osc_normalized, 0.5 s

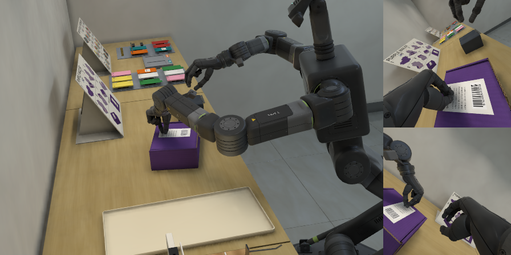R 519 -191 1003, 55 17 -82, 78 24 58, 16, tips 15 31 125, 24 62 125, 7 62 126, -10 40 66, -21 39 59. L 620 -24 893, 3 -18 -98, -45 88 -18, 0, tips 15 -39 124, 23 -48 125, 6 -50 125, -10 -40 66, -21 -39 60. Base. Camera 320 1758 1643, 10 -92 -38, -99 -8 -8

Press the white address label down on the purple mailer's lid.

[0.010, -0.003, -0.006, 0.000, 0.000, 0.000, 0.10, 0.000, -0.099, 0.000, -0.001, 0.097, -0.002, 0.000, 0.096, 0.000, 0.000, 0.000, 0.000, 0.000, 0.000, 0.000, -0.001, -0.001, 0.135, 0.000, 0.000, 0.000, 0.44, 0.001, 0.127, -0.005, 0.001, -0.107, 0.003, 0.002, -0.116, -0.001, 0.000, 0.000, 0.000, 0.000, 0.000, 0.000, 0.000, 0.000, 0.000]
